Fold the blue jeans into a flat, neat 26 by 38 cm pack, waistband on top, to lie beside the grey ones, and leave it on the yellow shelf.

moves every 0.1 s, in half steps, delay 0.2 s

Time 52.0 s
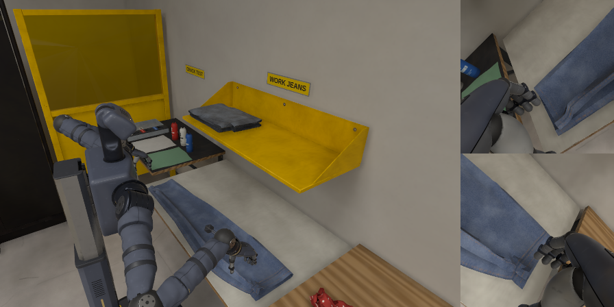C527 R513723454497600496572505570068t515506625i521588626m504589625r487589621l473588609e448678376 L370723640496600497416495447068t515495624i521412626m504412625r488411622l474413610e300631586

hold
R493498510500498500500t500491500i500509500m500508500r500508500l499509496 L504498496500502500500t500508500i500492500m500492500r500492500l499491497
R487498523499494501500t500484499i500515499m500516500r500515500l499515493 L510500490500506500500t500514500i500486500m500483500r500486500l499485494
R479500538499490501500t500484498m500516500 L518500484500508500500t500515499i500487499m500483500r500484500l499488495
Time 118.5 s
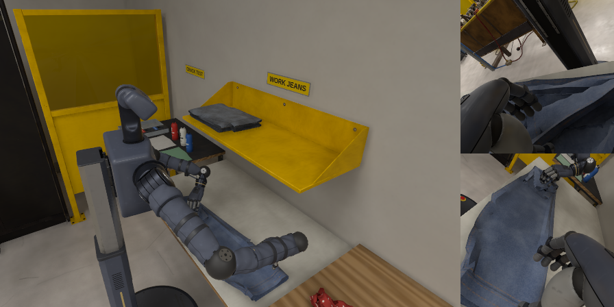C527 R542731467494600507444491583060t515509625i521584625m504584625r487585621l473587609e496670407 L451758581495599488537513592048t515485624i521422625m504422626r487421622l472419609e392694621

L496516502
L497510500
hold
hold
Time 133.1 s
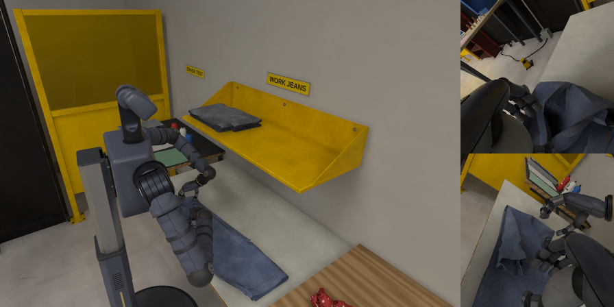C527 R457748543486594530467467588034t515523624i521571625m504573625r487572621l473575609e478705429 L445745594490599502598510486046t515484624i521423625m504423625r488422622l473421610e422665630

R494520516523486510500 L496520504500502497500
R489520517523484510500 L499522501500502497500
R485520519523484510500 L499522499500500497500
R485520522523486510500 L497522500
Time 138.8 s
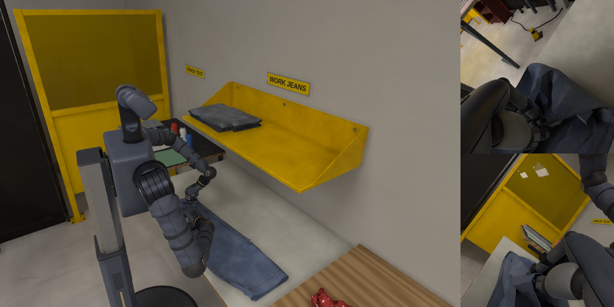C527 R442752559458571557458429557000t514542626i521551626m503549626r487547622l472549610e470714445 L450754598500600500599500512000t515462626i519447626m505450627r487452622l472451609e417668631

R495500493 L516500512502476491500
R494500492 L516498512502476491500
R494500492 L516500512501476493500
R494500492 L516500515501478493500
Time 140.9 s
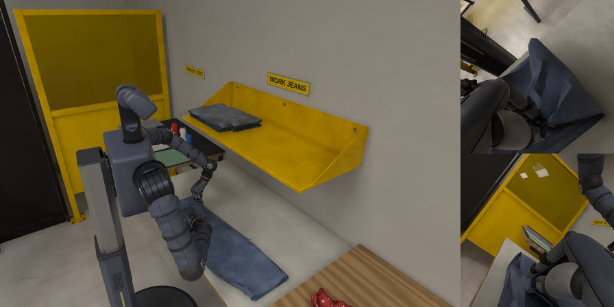C527 R440752556458571557458429557000t513542626i521551626m503549626r487547622l472549610e468714442 L458754604512599507585486552000t515462626i519447626m505449627r487452622l472451609e411667634

R497516500496500499500 L500518500
R496520502 L500522500
R496522502496500499500 L500524500
R496522499494500497500 L500524500
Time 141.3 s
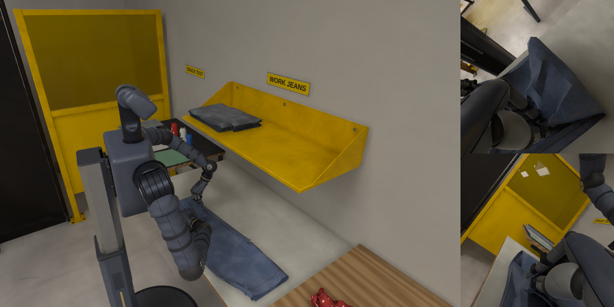C527 R439754556459572556458430558000t513542626i521551626m503549626r487547622l472549610e468714442 L458756604512599507585486552000t515462626i519447626m505449627r487452622l472451609e411668633

R497518500 L500520500
R497514500499500499500 L500514500
L501508501
hold
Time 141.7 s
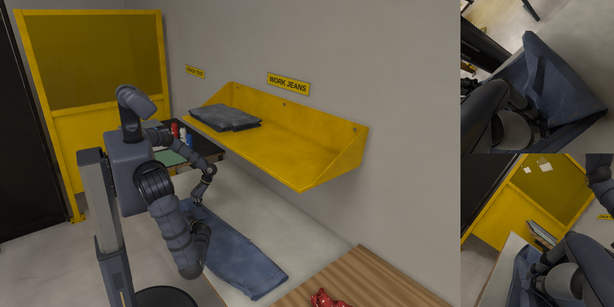C527 R439759557460574554457433560000t513542626i521551626m503549626r487547622l472549610e467715444 L458761604512599507584486552000t515462626i519447626m505449627r487452622l472451609e412671632

hold
hold
Rt505530486i498483492m502493495r500502500l500502500 Lt503469486i500516493m499509494r500498500l500498500
Rt503512495i500497498m501504499r499510501l499507500 Lt501489495i502499499m498494499r500493500l498490502
Rt502491499i499511500m500512500r500515501l499518500 Lt501512499i503485500m499478501r499476501l499478501
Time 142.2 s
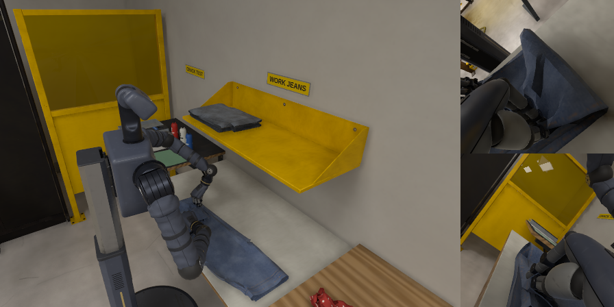C527 R439759557460574554456433560000t514542626i522552626m503549626r487547622l472550610e467715444 L458762604512599507584486552000t514462626i518447626m505449627r487452622l472450609e413671632

Rt501483500i499516500m500515500r500517501l500516500 Lt501521500i502481500m501481499r499474500l500478500
Rt501479499i499516499m500513499r501510499 Lt500526500i501483499m501486498r501480499
Rt501483498i500509499m500509499r500508499l501507499 Lt500514500i501488499m500491498r501491499l501492499
Rt501489498 Lt500504499i501495499m500495499l501494499
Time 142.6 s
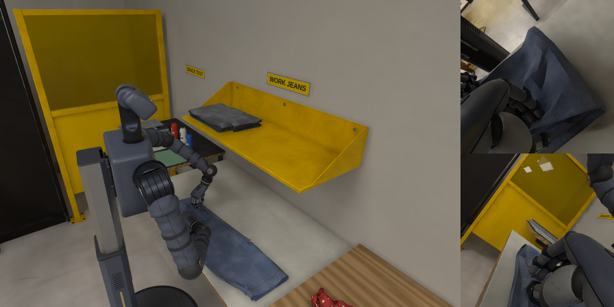C527 R439759557460574554456433560016t515532625i521564626m504563626r487564623l472566610e467715444 L458762604512599507584486552029t515475625i520431626m504430627r486428622l471429610e413671632

Rt501493499r500503500
Ri500499500
Rt500499500
Rt500501501
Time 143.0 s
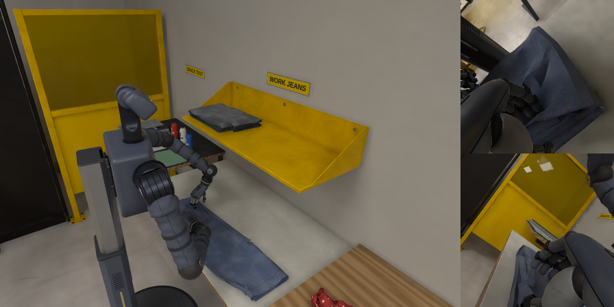C527 R439759557460574554456433560036t515518623i521569625m504569625r487569622l472571609e467715444 L458762604512599507585486552044t515482624i521424625m504424625r487423621l472421609e413671632

Rt500503501
Rt500503501
Rt500504501
Rt500504501
hold
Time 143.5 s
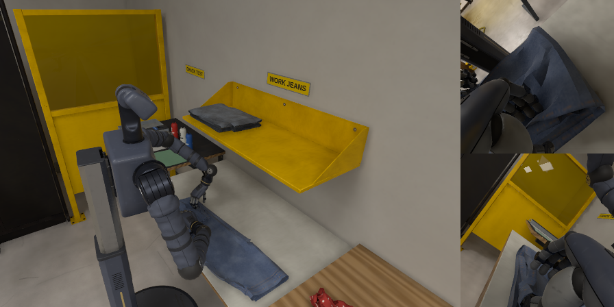C527 R439759557460574554456433560032t515522624i521569625m504569625r487569622l472571609e467715444 L458762604512599507585486551044t515482624i521424625m504424625r487423621l472421609e413671632

hold
hold
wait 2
R504500493t500491500i500509500m500509500r500509500l500509500 L500488500
R509498484e514494485 L499476499499498501500
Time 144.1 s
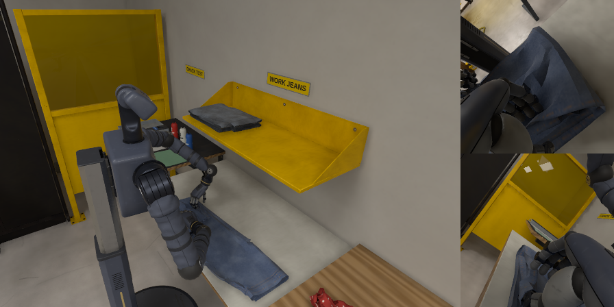C527 R439759557460574554456433560029t515525624i521569625m504569625r487569622l472571609e467715444 L458762604512599507585486551044t515482624i521424625m504424625r487423621l472421609e413671632

R517494475e518490478 L499462499499494504500
R524490468499500499500t500496500m500502500e516488471 L497452500499492504500
R527486462496500496500t500499500e518482465 L493444505496486504500
R528482461493500496500e527476462 L485444510495476506500
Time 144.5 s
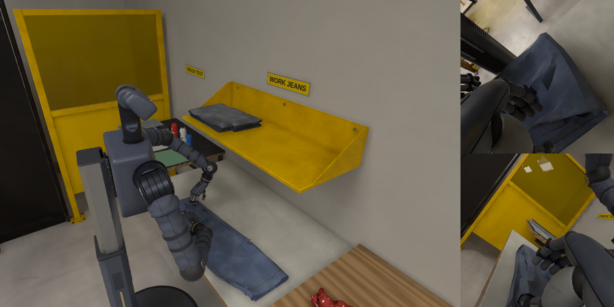C527 R441758553460574554456433560046t515517624i521577625m504578625r487578622l472580609e469713441 L458755604510599507583488554044t515482624i521424625m504424625r487423621l472421609e412669633

R531480466490500493500 L473450524495470506500
R532478475488500492500 L459458536496466504500
R530478482487502491500 L449466543494466503500
R528478485487502491500 L445472547493468505500
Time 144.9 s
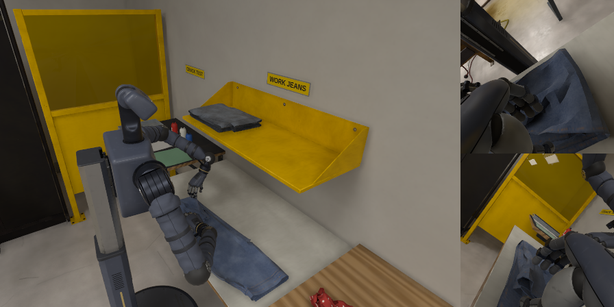C527 R449754544465580549453440565047t515516624i521577625m504578625r487578622l472580609e477707432 L452743608505600505570493571044t515482624i521424625m504424625r487423621l472421609e401662638

R529478486488500492500 L442478550495468506500
R531480485488500492500 L442482550496466504500
R531480485488502492500 L447490546494466503500
R529482483488502492500 L448496542494466503500
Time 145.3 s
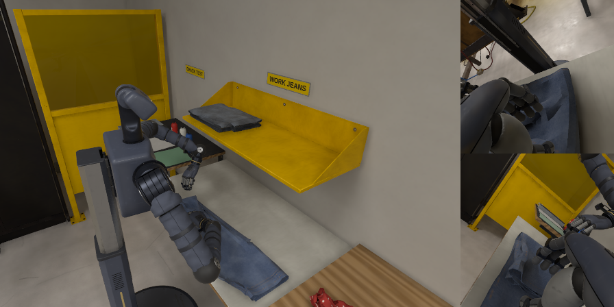C527 R455750541470586542450448570047t515516624i521577625m504578625r487578622l472580609e483702430 L441738618502600502553498585044t515482624i521424625m504424625r487423621l472421609e389657640

R529484480488500492500 L451500539494466503500
R529484480490500493500 L452500537494466500500
R528484482491500495500 L453500536494464500500
R528484482491500495500 L452502534494464500500
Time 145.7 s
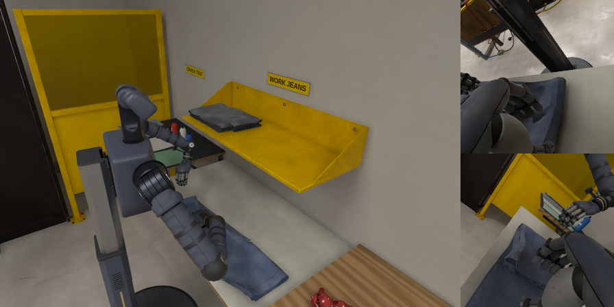C527 R461747537476591535448458574047t515516624i521577625m504578625r487578622l472580609e489696428 L430737626500600497530503595044t515482624i521424625m504424625r487423621l472421609e376653640

R528486482491500492500 L453502536494466500500
R528486482491500492500e521474492 L455502534494466500500
R526488483490500493500 L453502533494464500500
R526488483491500495500 L453504533494464500500
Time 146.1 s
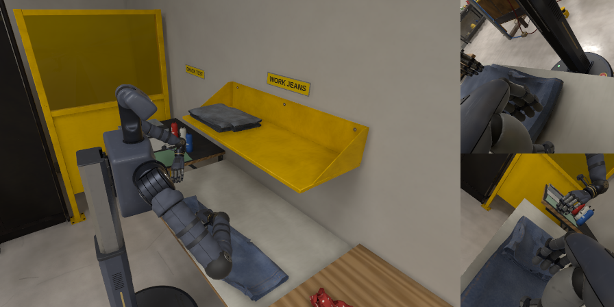C527 R467744533480594529446465577047t515516624i521577625m504578625r487578622l472580609e493691425 L420738634501600493504507600044t515482624i521424625m504424625r487423621l472421609e366649638

R526488483491500495500 L455506531494466500500
R526488483491502495500 L457506529494466500500
R524490486491502495500 L461506524496470499500
R518494487493500496500 L468506520497476500500
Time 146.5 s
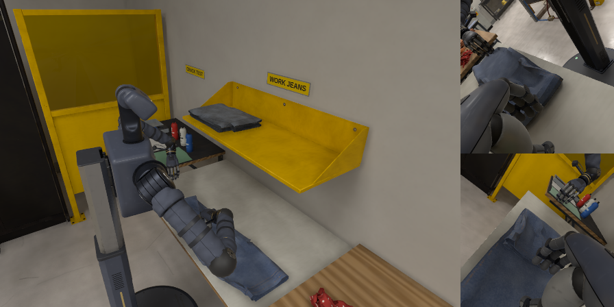C527 R473741529484596522445473579047t515516624i521577625m504578625r487578622l472580609e497687424 L410739641503599489477511597044t515482624i521424625m504424625r487423621l472421609e359645636

R512496490496500496500 L475504515497482500500
R510496495497500497500 L483504512497486500500
R506498497 L492502506
R501500499499500499500
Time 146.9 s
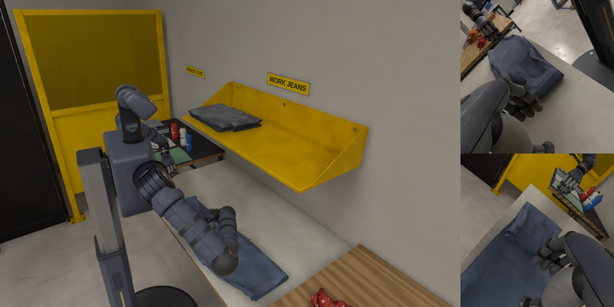C527 R477740526488598518445478581047t515516624i521577625m504578625r487578622l472580609e498684422 L404740645505599487461514591044t515482624i521424625m504424625r487423621l472421609e356643635

hold
hold
R508498491t500499500i500501500m500501500r500501500l500501500
R520496481
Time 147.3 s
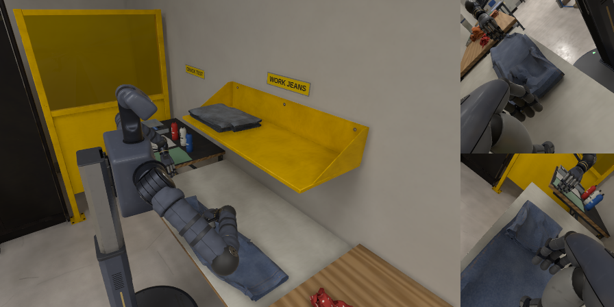C527 R477740526488598517445479581047t515516624i521577625m504578625r487578622l472580609e498683422 L404740645505599487459514590044t515482624i521424625m504424625r487423621l472421609e355642635

R534494469499500499500
R542492460
R553488451499500499500
R563486444497500500500
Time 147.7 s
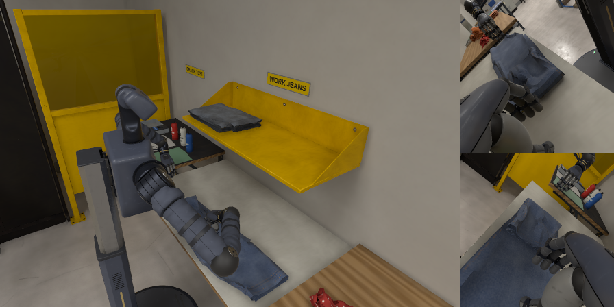C527 R484738520489598517445480581048t515515624i521578625m504579625r487579622l472581609e498679418 L404740645505599487459514590044t515482624i521424625m504424625r487423621l472421609e355642635

R567486439496500499500
R568486438
R568486438497500497500
R568488438
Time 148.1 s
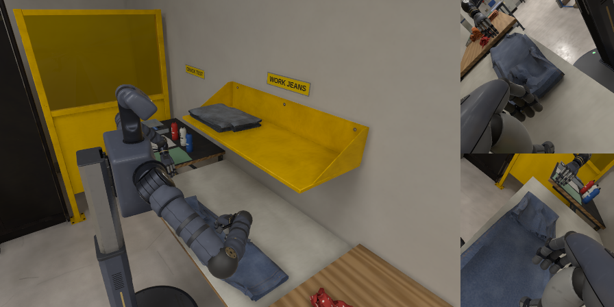C527 R496736509490598515444482581048t515515624i521578625m504579625r487579622l472581609e497674412 L404740645506599487459514590044t515482624i521424625m504424625r487423621l472421609e355642635

R566488438496500499500e498468479
R566486438496500499500e499470483
R567486439497500497500e498478487
R567486439e498482490
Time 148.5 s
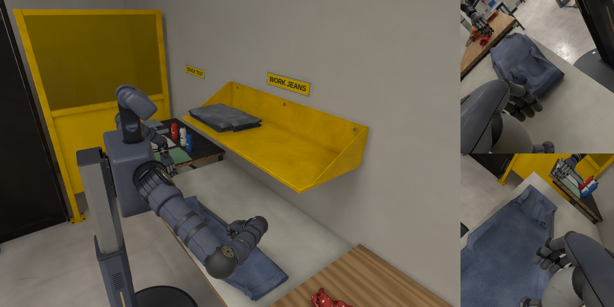C527 R511733495491599513444484582048t515515624i521578625m504579625r487579622l472581609e496667406 L404740645506599487459514590044t515482624i521424625m504424625r487423621l472421609e355642635

R568486438496500499500e503482494
R568486438
R567488439497500497500
R566486441497500497500
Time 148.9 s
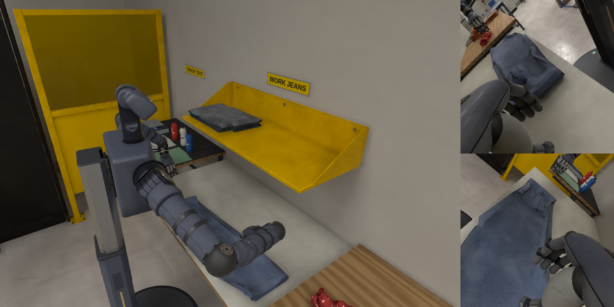C527 R525730482492599511444486582048t515515624i521578625m504579625r487579622l472581609e496662403 L404740645505599487459514590044t515482624i521424625m504424625r487423621l472421609e355642635

R556488448
R546490456497500497500
R536494467
R525496476
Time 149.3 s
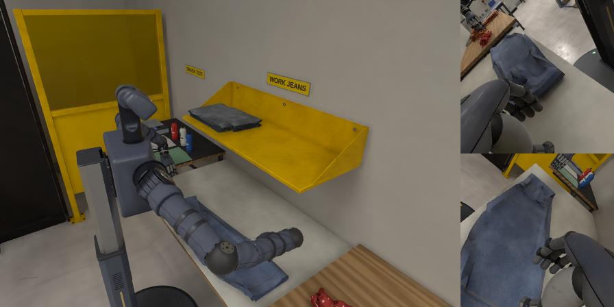C527 R539727470493599510444488582048t515515624i521578625m504579625r487579622l472581609e497661404 L404740645505599487459514590044t515482624i521424625m504424625r487423621l472421609e355642635

R512498490
hold
hold
hold
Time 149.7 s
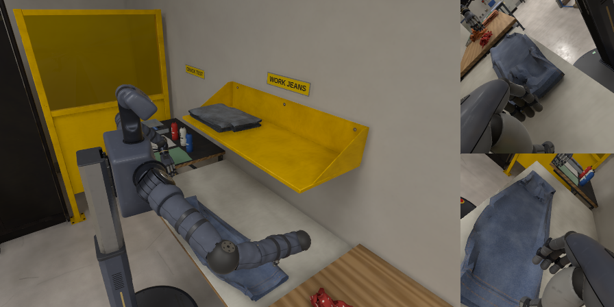C527 R543726465494599509444489582048t515515624i521578625m504579625r487579622l472581609e498661405 L404740645505599487459514590044t515482624i521424625m504424625r487423621l472421609e355642635

hold
R500504500 L500498500
R500512500e501510501 Le493504496
R500520500e501518501 Le488510495
R501524499e501526501 Le486514495
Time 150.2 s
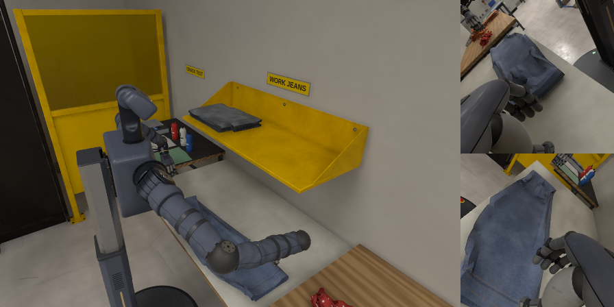C527 R543727466494599509444489582048t515515624i521578625m504579625r487579622l472581609e498661405 L404740645505599487459514590044t515482624i521424625m504424625r487423621l472421609e355642635

R500528500e501530501 Le484514494
R499534499e500534500 L499498499e483518492
R499536499e500536500 Le483520492
R500538500e501538501 Le484522491
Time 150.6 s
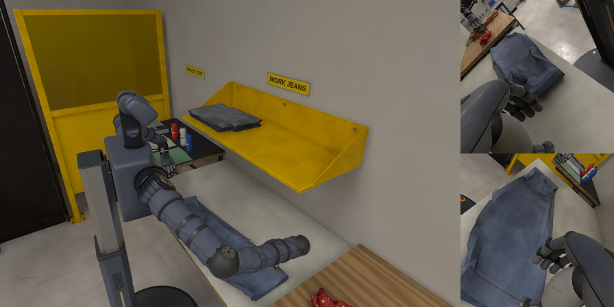C527 R543734465494599509444489582048t515515624i521578625m504579625r487579622l472581609e498668405 L404740645506599487459514590044t515482624i521424625m504424625r487423621l472421609e352646633

R500542500e501540501 Le484522491
R500542500e501540501 Le484524491
R500540500e501540501 Le486526492
R500540500e501540501 Le486526492
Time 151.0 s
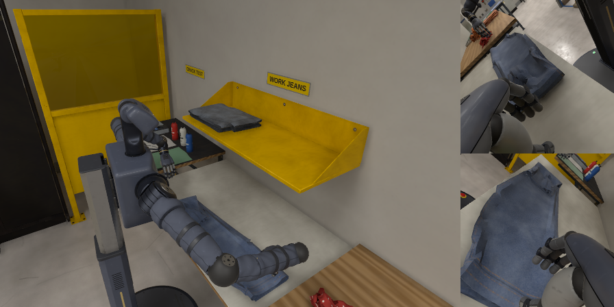C527 R543743465494599509444489582048t515515624i521578625m504579625r487579622l472581609e498677405 L404740645505599487459514590044t515482624i521424625m504424625r487423621l472421609e348651632

R500538500e501538501 Le487528491
R500536500e500536500 L500500500e487526491
R500530500e501534499 L500502500e488526492
R500526500e501532499 Le490526493
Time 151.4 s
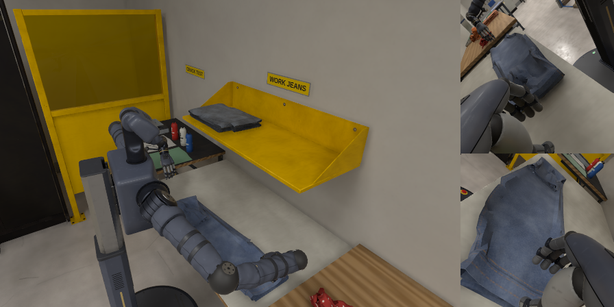C527 R543751465494599509444489582048t515515624i521578625m504579625r487579622l472581609e498685406 L404739645506599487459514590044t515482624i521424625m504424625r487423621l472421609e345657630

R500520500e500524500 Le491520495
R499514499e500516500 L500500500e496512496
R499508499 Le499506499
R500504500
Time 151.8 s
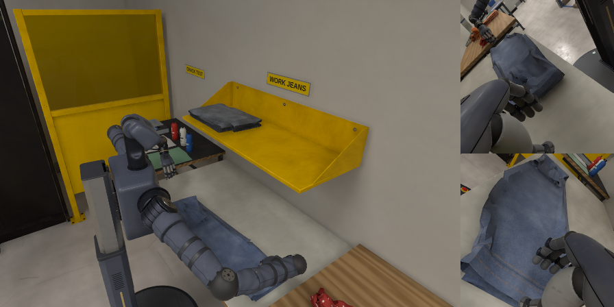C527 R543755465494599509444489582048t515515624i521578625m504579625r487579622l472581609e498690405 L404739645506599487459514590044t515482624i521424625m504424625r487423621l472421609e344661628

hold
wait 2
R499500499 L503500500
R498500496 B500500502
R498500493 L506500500 B500500505
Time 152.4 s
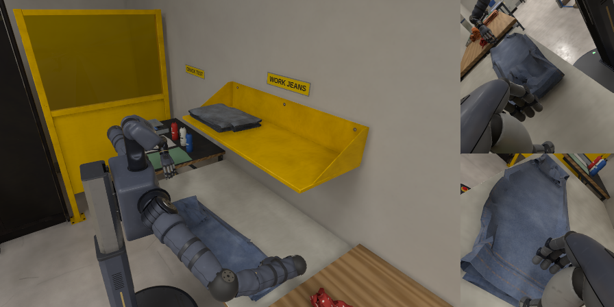C527 R543756465494599509444489582048t515515624i521578625m504579625r487579622l472581609e498691405 L404740645505599487459514590044t515482624i521424625m504424625r487423621l472421609e343661628

R498500493499502501500 L507502501500502500500 B500500508
R497500492 L510502501 B500500511
R495500487500502500500 L514500499500502500500 B500500514
R495500482500504500500 L518500498500504500500 B500500516
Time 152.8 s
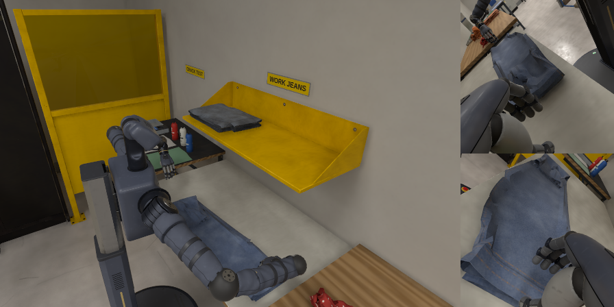C527 R543756466494599509444489582048t515515624i521578625m504579625r487579622l472581609e499691406 L403740645505599487459514590044t515482624i521424625m504424625r487423621l472421609e343662628

R495500473500506500500 L523500499500506500500 B500500517
R493500469500506500500 L530500500500506500500 B500500519
R492500468500506500500 L534500499500506500500 B500500520
R492500465500506500500 L537500499500508500500 B500500522
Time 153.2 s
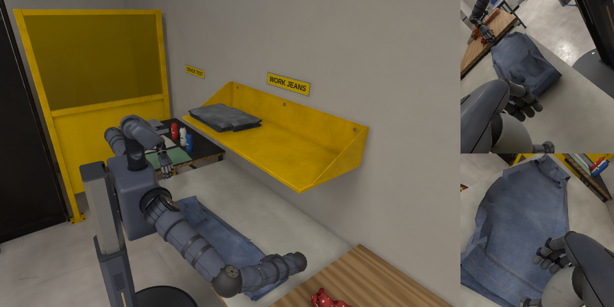C527 R544756468494599508442489581048t515515624i521578625m504579625r487579622l472581609e501689407 L400740645506599487457514589044t515482624i521424625m504424625r487423621l472421609e339664627

R491500459500508500500 L538500500500508500500 B500500522
R490500458500508500500 L542500498500508500500 B500500523
R488500457500508500500 L544500500501508499500 B500500523
R490500455500510500500 L544500500501508499500 B500500524
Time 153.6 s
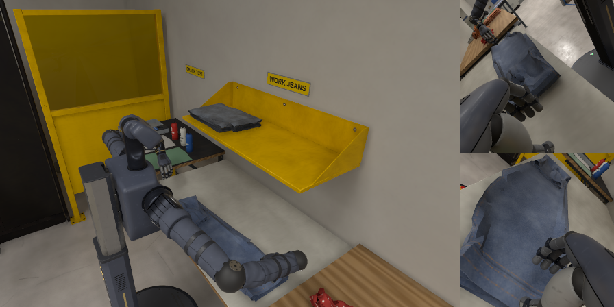C527 R544756470494599508441490580048t515515624i521578625m504579625r487579622l472581609e504684409 L399740645506599487456514589044t515482624i521424625m504424625r487423621l472421609e335668627

R488500454500510500500 L544500500500510500500 B500500523
R488500454500508500500 L545500498500510500500 B500500522
R490500455500508500500 L545500498500508500500 B500500521
R491500456500508500500 L544500500500508500500 B500500520
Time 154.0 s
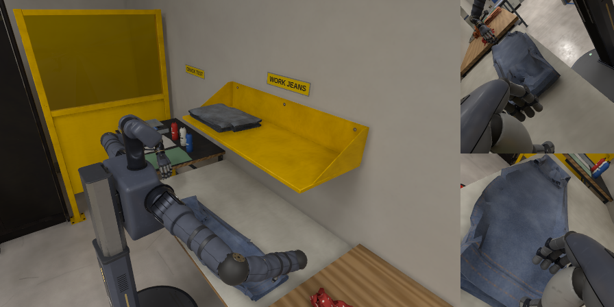C527 R544756471494599508441490580048t515515624i521578625m504579625r487579622l472581609e506677411 L398740645506599487456514589044t515482624i521424625m504424625r487423621l472421609e333672626

R490500458500508500500 L541500500500508500500 B500500518
R490500461500508500500 L540498498500508500500 B500500515
R491500462500508500500 L535498500500508500500 B500500513
R493500466500506500500 L533500500500506500500 B500500511
